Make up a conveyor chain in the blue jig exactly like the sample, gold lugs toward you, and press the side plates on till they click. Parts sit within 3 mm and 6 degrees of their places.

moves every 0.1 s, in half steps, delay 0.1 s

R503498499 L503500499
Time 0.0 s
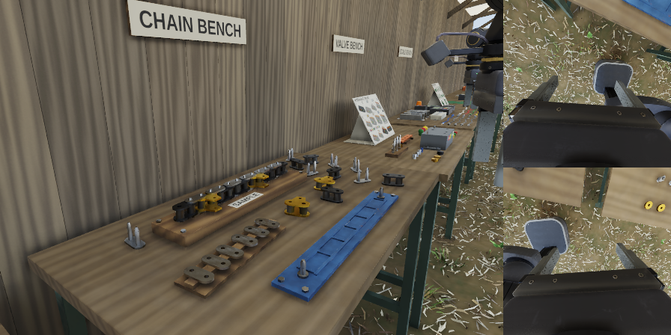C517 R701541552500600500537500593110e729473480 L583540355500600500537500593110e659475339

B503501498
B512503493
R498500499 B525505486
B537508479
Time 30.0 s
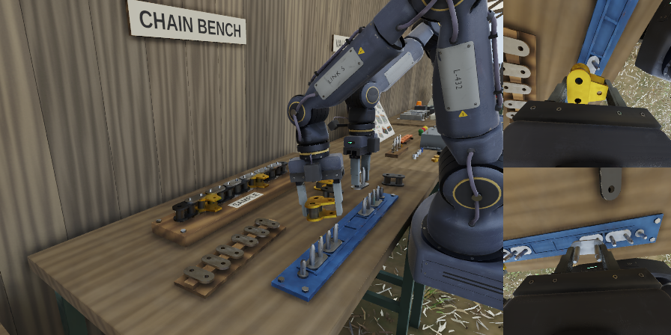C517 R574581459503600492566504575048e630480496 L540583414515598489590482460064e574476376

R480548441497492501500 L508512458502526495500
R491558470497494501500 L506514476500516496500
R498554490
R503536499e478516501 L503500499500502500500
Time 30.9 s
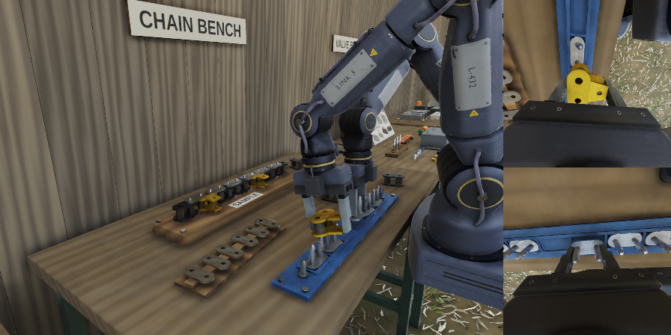C517 R569595444504599491561505579048e614487488 L542586404517598488578479441064e576475374

hold
R504498502 L504496502
hold
R504498502 L504496502
R504498502 L504496502
hold
L504498502499500502500
R502506501 L504508502
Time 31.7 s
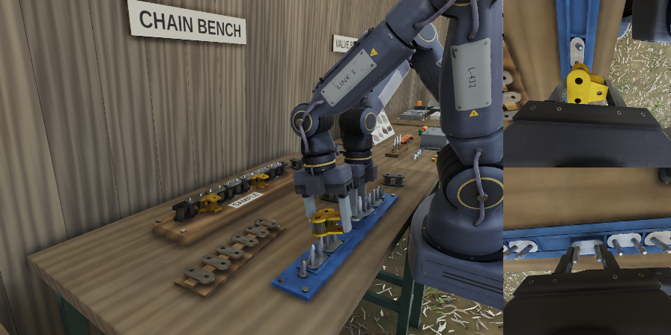C517 R569595444504599491561505579048e614487489 L542586404517598487578479441064e576475374

R502514501 L503516503501500503500
R502516501 L503520503
R504510502501500503500 L502518501
R502504505 L504512502
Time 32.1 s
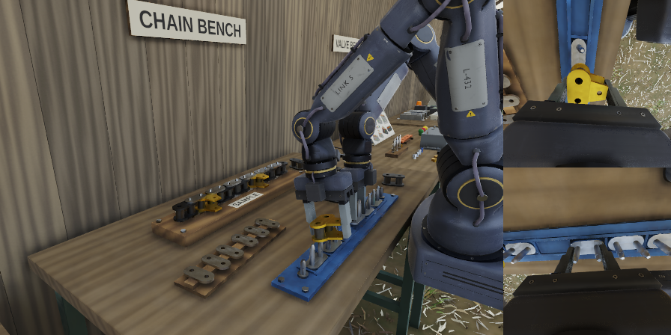C517 R569598444504599491561505579048e612488488 L542590405516598488578480441064e574476375

R501502507 L504506502
R502502505504500502500 L504500500503500508500
R503502503509500504500 L505500498509498515500
R504502502515500506500 L503502499517500521500
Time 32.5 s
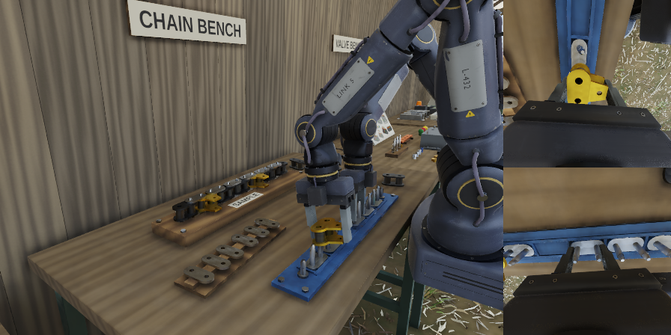C517 R569599445502600492560505580048e612488488 L543592405513599489579484441064e573476375

R502504501515500506500 L503504499520500524500
R502502501 L502500501512500518500
hold
hold
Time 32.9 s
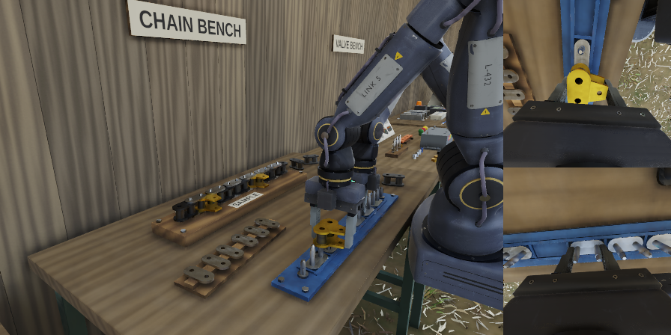C517 R569599445499600500560501580048e613487482 L543593404499600500580501440064e581474372

hold
R504500502502500501510 L502510501
L502522501
L502528501
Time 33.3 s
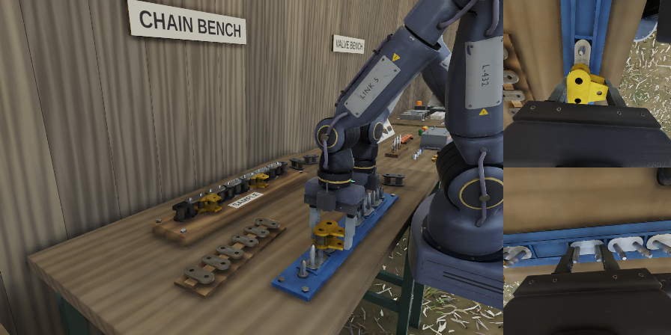C517 R569599445499600500560500580048e613487482 L543595405499600499580500440064e580475372

L504524500
L504518500
R502494501 L502512501502500501510
R503466499 L502506501502500501509
